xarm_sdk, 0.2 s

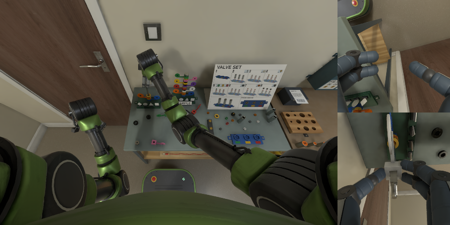R 646 140 964, 0 20 -98, -100 -3 0, 21, tips 0 -20 145, 12 18 146, -12 17 146. L 382 392 913, 0 0 -100, 37 93 0, 43, tips 0 31 129, 12 -29 130, -12 -29 131. Base. Head 0 60. Camera 100 2 1551, 50 0 -87, 0 -100 0
right.set_servo_cartesian([646.3, 140.1, 963.9, -179.8, 11.5, -88.3])
right.set_gripper_position(139)
right.move_thumb(0.0, -19.8, 145.1)
right.move_index(11.5, 18.4, 145.6)
right.move_middle(-11.5, 17.5, 146.2)
left.set_servo_cartesian([382.4, 392.2, 912.6, -180.0, 0.0, 158.0])
left.set_gripper_position(288)
left.move_thumb(0.0, 30.6, 129.2)
left.move_index(11.5, -28.9, 130.1)
left.move_middle(-11.5, -29.4, 130.6)
base.move(0.0, 0.0, 0.0)
head.move(-0.1, 60.0)

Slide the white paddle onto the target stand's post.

right.set_servo_cartesian([647.1, 138.0, 933.2, -180.0, 23.0, -88.3])
right.set_gripper_position(39)
right.move_thumb(0.0, -6.3, 140.7)
right.move_index(11.5, 8.8, 142.3)
right.move_middle(-11.5, 3.5, 141.0)
left.set_servo_cartesian([382.7, 392.4, 912.2, -180.0, -0.1, 158.0])
left.set_gripper_position(290)
left.move_thumb(0.0, 30.8, 129.1)
left.move_index(11.5, -28.8, 129.5)
left.move_middle(-11.5, -29.3, 130.3)
base.move(0.0, 0.1, 0.0)
